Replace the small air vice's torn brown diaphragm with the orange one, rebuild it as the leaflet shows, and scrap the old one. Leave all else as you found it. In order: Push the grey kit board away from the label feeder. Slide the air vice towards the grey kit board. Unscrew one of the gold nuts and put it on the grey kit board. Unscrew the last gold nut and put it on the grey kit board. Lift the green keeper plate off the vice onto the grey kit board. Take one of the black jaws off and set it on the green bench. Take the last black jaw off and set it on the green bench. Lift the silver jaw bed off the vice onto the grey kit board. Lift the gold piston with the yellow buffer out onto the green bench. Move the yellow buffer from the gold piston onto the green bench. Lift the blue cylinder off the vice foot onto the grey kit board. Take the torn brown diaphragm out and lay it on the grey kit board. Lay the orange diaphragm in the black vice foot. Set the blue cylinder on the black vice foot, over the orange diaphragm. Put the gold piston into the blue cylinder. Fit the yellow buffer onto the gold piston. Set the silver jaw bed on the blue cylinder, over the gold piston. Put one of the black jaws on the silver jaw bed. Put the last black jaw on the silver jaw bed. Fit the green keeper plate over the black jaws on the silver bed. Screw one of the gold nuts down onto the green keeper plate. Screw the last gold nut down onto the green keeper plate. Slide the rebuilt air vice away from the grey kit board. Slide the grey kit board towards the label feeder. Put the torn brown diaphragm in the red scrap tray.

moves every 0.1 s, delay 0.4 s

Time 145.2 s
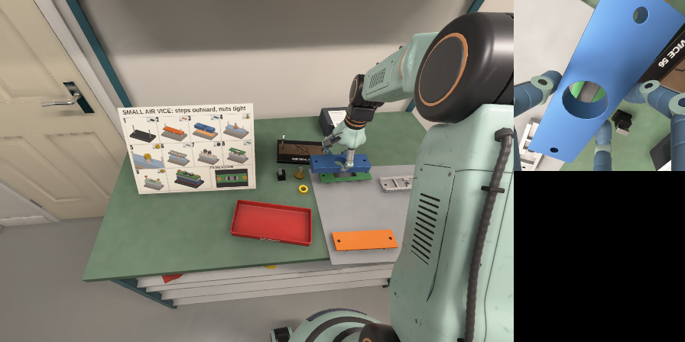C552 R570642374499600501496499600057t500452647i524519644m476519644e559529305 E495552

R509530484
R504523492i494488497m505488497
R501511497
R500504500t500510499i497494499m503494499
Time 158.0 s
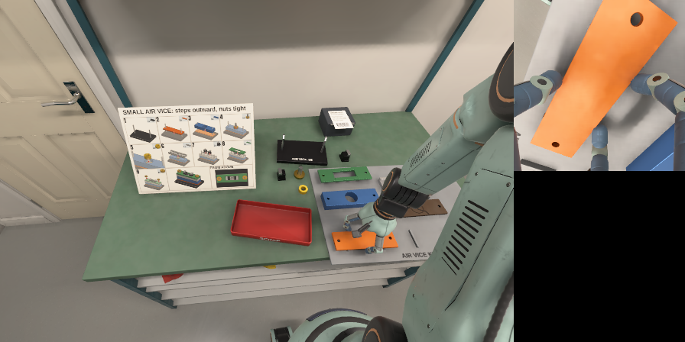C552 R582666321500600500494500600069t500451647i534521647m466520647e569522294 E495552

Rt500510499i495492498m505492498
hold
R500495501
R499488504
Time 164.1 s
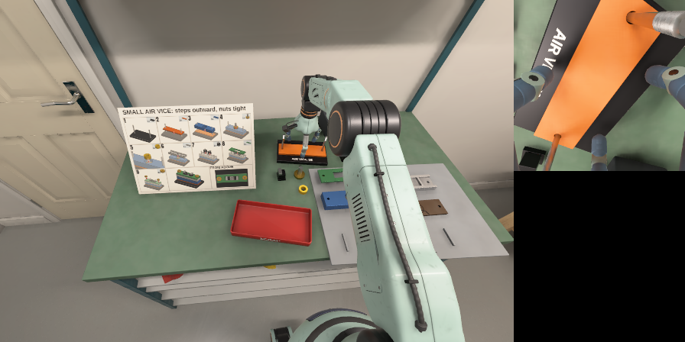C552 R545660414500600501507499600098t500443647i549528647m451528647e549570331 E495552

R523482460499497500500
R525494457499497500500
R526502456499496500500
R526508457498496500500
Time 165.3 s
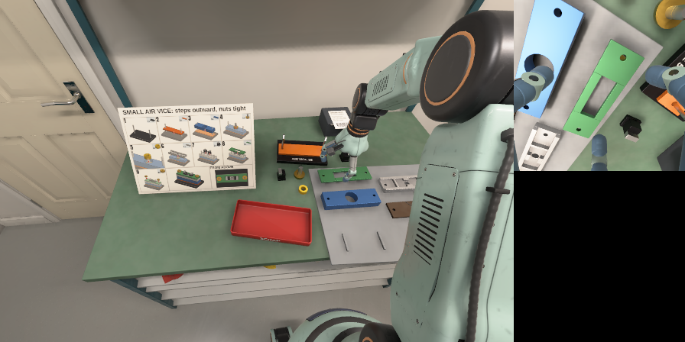C552 R572645370499600501495499600098t500443647i549528647m451528647e561528304 E495552

R501502497499500500500
hold
hold
R501506501
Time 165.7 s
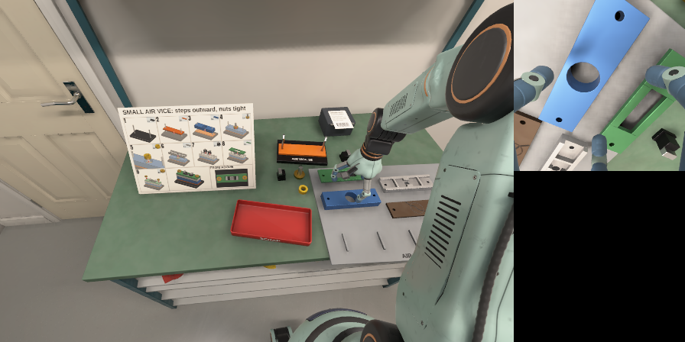C552 R579653357500600501491499600098t500443647i549528647m451528647e565526301 E495552

R501512501
R501519501
R500522500t500506500i495497500m505497500
R500520500t500512500i489494500m510494500
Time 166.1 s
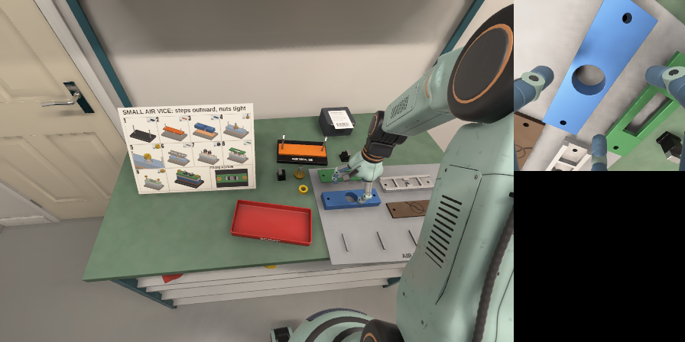C552 R580653356500600500491500600098t500443647i549528647m451528647e565526301 E495552

R500515500m510494500
Rt500510500i489494500m510494500
R500502501500499500500t500498499i490494500m510494500
Ri490494500m511494500
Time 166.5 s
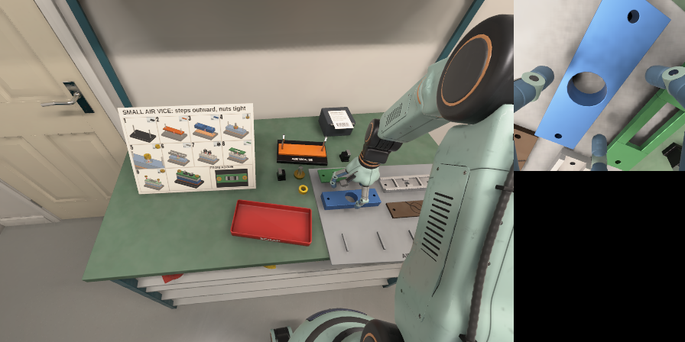C552 R580661357500600500491500600095t500445647i549528647m452528647e566530305 E495552

R500501501500501500500t500504499i498498499m502499499
Rt500513499i494496498m506496498
Rt500520497i488492495m511492495
Rt500520497i485489495m514489495
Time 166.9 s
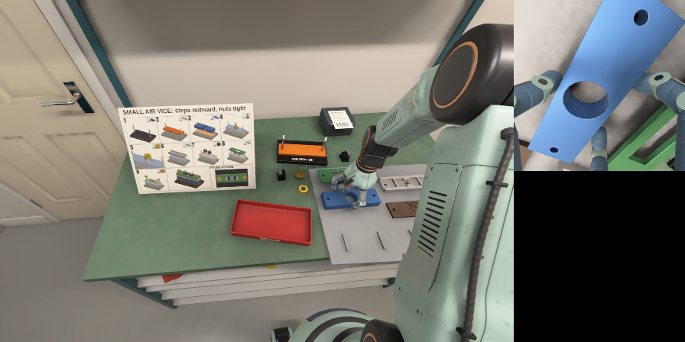C552 R580665357500600500491500600072t500452647i536521647m464521647e567533308 E495552

Rt500521496i486487495m514487495
Ri490487496m510487496
Rt500520496i493487496m508487496
R500498500m507487496
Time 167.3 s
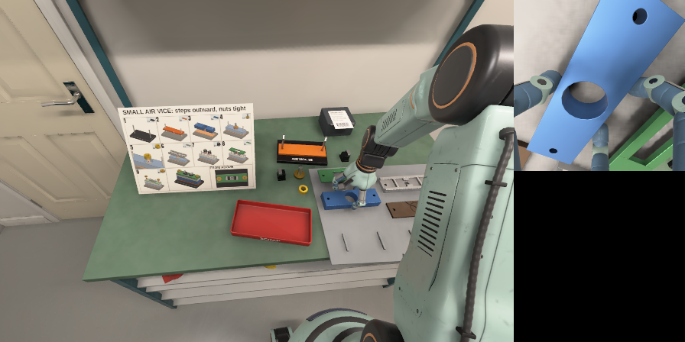C552 R580665357500600500492500600064t500452647i530520646m470520646e567533308 E495552

R500495500
R500486501i494486496m506486496
R498473503
R494462510i495486496m505485496
R489458519500501500500
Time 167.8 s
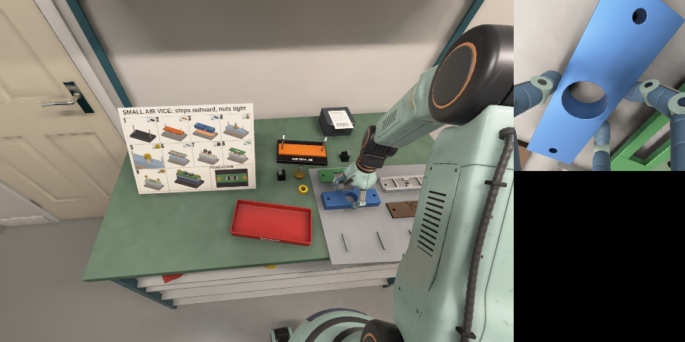C552 R580665357500600500491500600058t500452646i525519645m474518645e567533308 E495552

R484462528500503500500i496486497m504485497
R480469534500503500500
R477476539500503500500
R476483541500503500500i498486497m504485496
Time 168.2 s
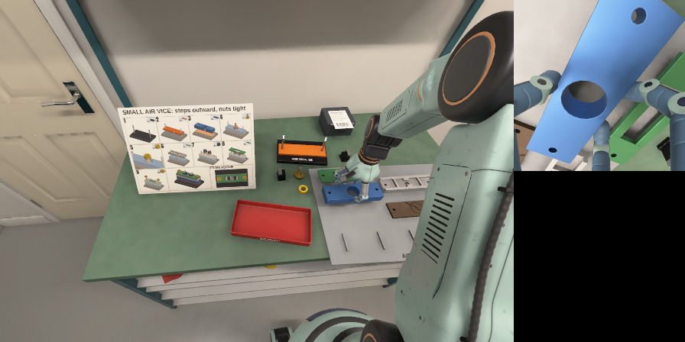C552 R579655359500600500491500600058t500452647i526518645m474518645e565528303 E495552

R475487542500503500500
R474490543500504500500i498485497m503485496
R474493543501504500500
R474496544501503500500
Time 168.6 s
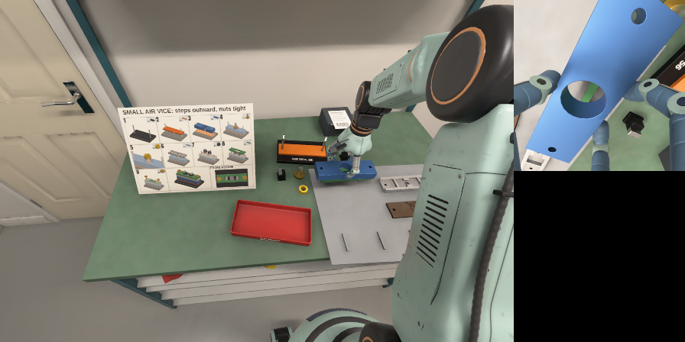C552 R570641373500600501496499600058t500451647i526518645m473517645e560528304 E495552

R475498543501503500500
R475500541501503500500
R478500535501503500500
R485500526
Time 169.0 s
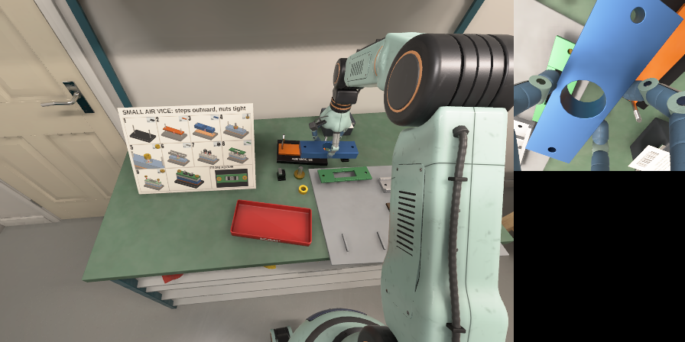C552 R559637392500600500502500600059t500451647i526517645m474517645e555538313 E495552

R491499516501501500500
hold
R500498501
hold
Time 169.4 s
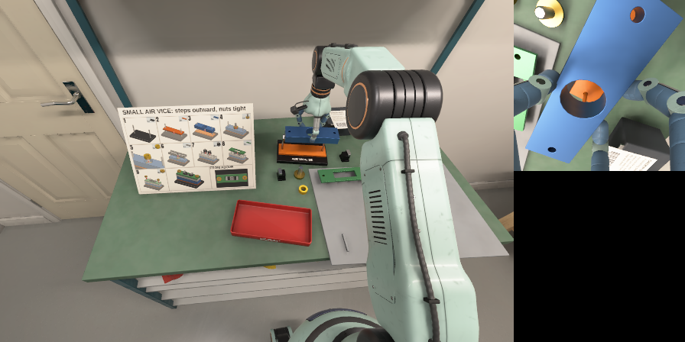C552 R548637409501600501506499600059t500451647i526517645m474517645e550554325 E495552

hold
R500502500500500501500
R499506501
R500508501
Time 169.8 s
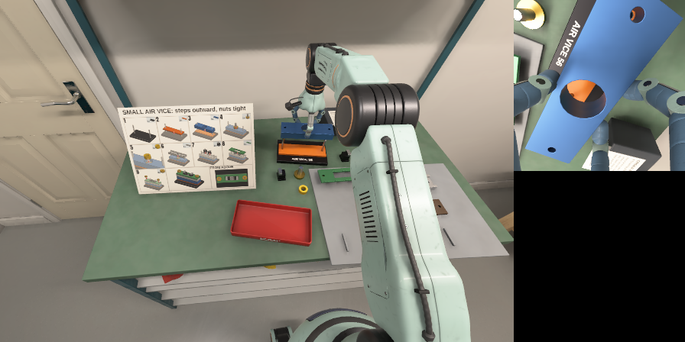C552 R546638414501600501507499600059t500451647i526517645m474517645e549560328 E495552

R500506500
R500503499
Ri498486497m502487497
hold
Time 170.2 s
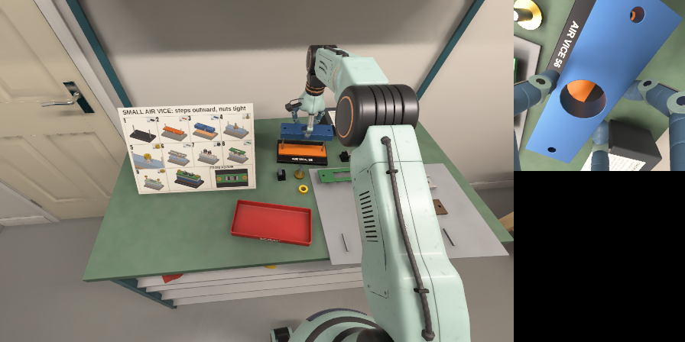C552 R546640414500600502507498600059t500451647i526517645m474517645e549561328 E495552

hold
R500504500
R500511500
R500518500
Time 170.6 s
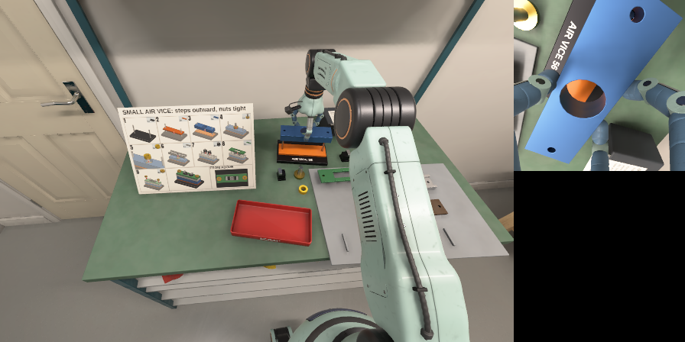C552 R546642414500600502507498600059t500450647i526517645m474516645e549562328 E495552

R501522499
R501524499
R500522500
R500517500
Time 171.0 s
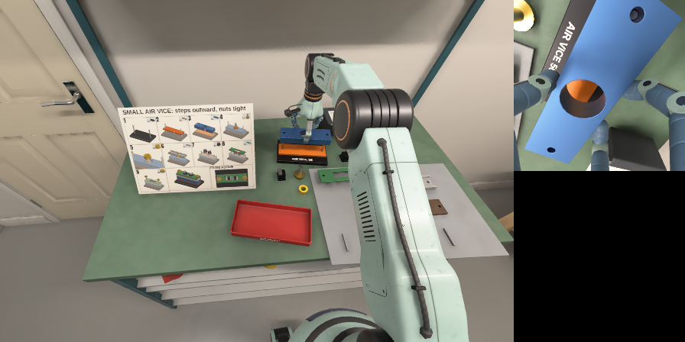C552 R546646415500600502507498600059t500450647i526517645m474516645e549563329 E495552

R500515500t500517497i496494498m504494498
R500508500t500506500i500497500m501497500
R500502500t500499500i501500500m499500500
Rt500497500i503501500m497501500
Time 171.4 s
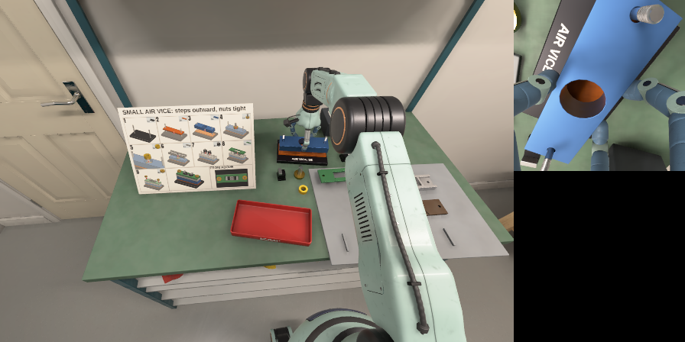C552 R546657415500600501507499600059t500450647i526517645m474516645e549568331 E495552

Rt500495500i505502500m495502500
Rt500486500i523511501m477511501
Rt500489500i523511501
Rt500497500i516507500m485508500
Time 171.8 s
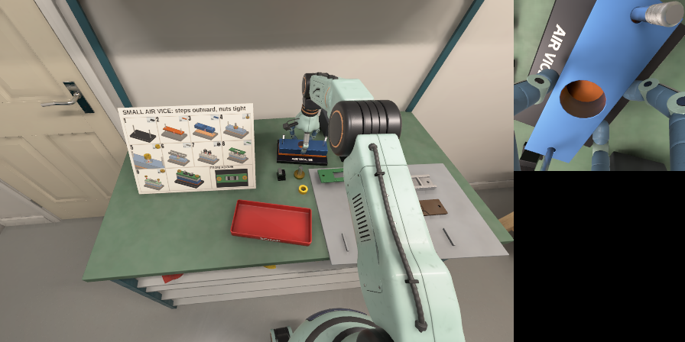C552 R546660415500600501507499600061t500449647i526518645m473518645e549571332 E495552

Rt500505500i505502500m495503500
R500499500t500507500
R500492500
R500484499t500502500
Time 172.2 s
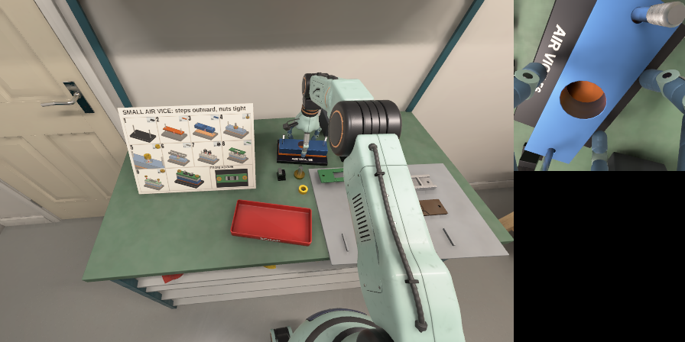C552 R546660415500600501507499600098t500437647i547528647m454527647e549571332 E495552

R499476497
R499472493t500505500i495497500m505497500
R497477480t500511500i490494500m510494500
R494485467i490494500m510494500
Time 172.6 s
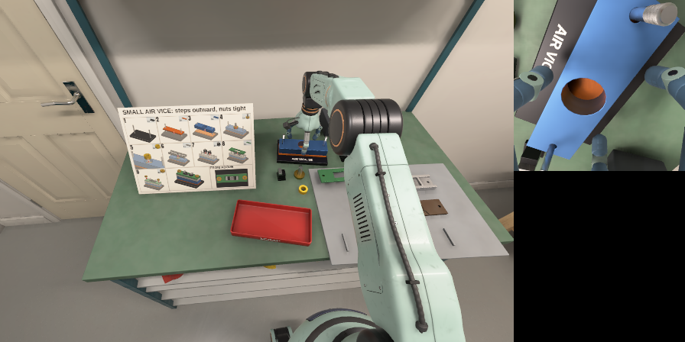C552 R546658415500600501507499600097t500443647i549528647m451529647e549570331 E495552

R492493458499500500500t500510500i490494500m510494500
R492501456t500511500i490494500m510494500
R493506458t500512500i489494500m510494500
R494508462498500500500t500512500i489494500m511494500
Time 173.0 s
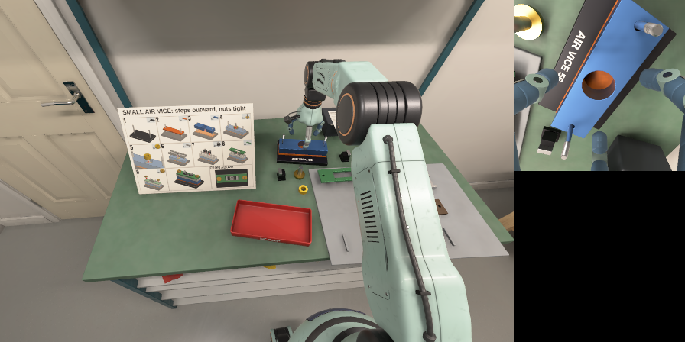C552 R545648408500600502507498600082t500451647i542524647m457525647e549559327 E495552

R495508470t500512500i489494500m511494500
R496505480t500507500i496497500m505497500
R498503490t500506498i493496497m507496497
Rt500505500i496498500m504497500
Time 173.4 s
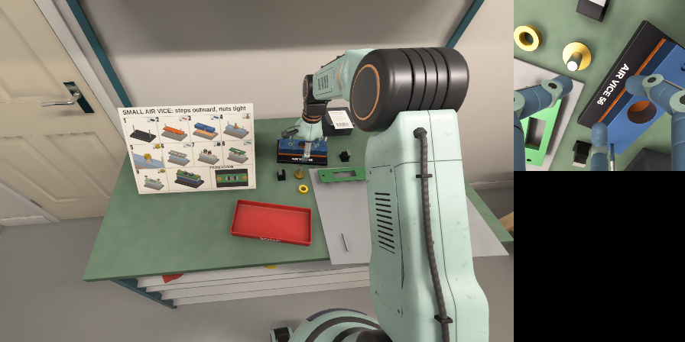C552 R542649390500600501507499600055t500464647i530518647m469518647e547542317 E495552

Rt500505499i493496498m506496498
Rt500509497i488493495m511493495
R500501500t500502499i498499499m502499499
R500507501t500497501i504502502m496502502
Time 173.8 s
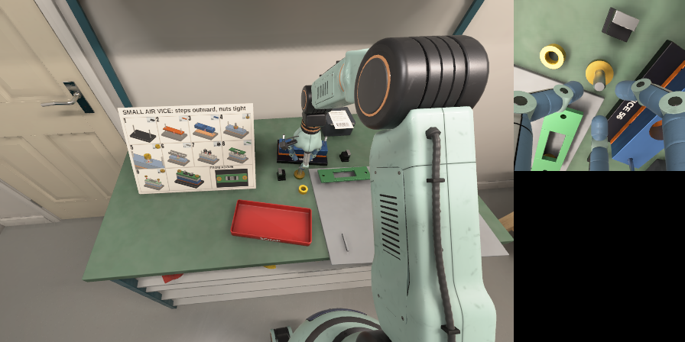C552 R540651382500600500507500600034t500475646i522512646m478513646e547537313 E495552

R500513501t500496503m495503504
R500517501t500498502
R500518500i501501501
R500515500
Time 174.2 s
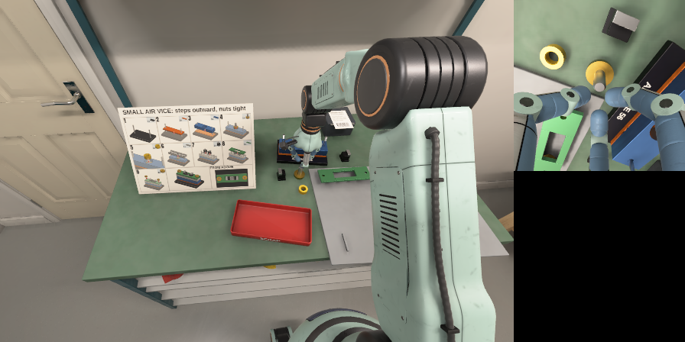C552 R540651382500600500507500600019t500481644i514508644m485509644e547537313 E495552

R500510500t500506500i496498500m505497500
R500505500
R500502500t500506500i496497500m505497500
Rt500506500i496497500m505497500
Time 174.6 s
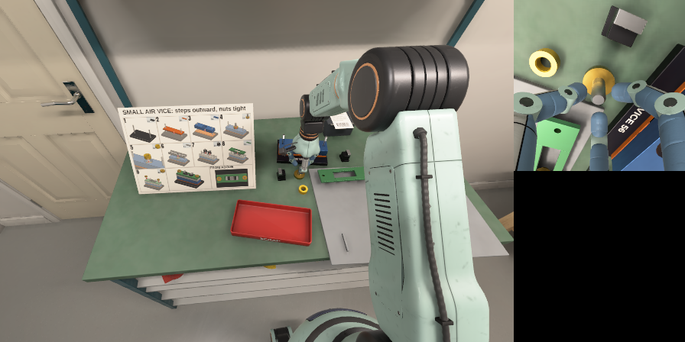C552 R540659383500600500507500600029t500478647i520511647m481511647e546541316 E495552

Rt500506500i496498500m505497500
R500500500t500500499i495498500m505497500
Rt500499499i495498500m501499499
Rt500505498i498499498m505497497
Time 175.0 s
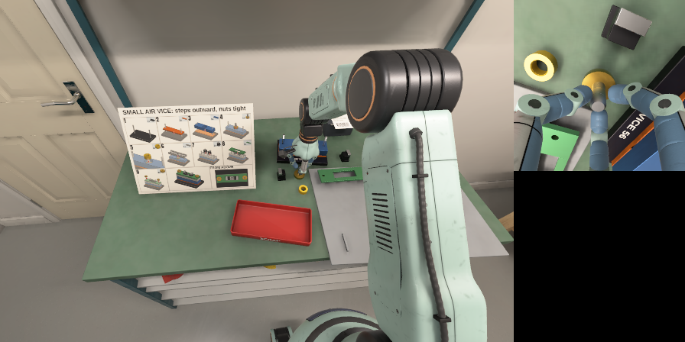C552 R540661383500600500507500600018t500484647i516509647m485508647e546542317 E495552

Rt500510497i494497496m508495495
Rt500510497i493496496m510494495
Ri493495496
hold
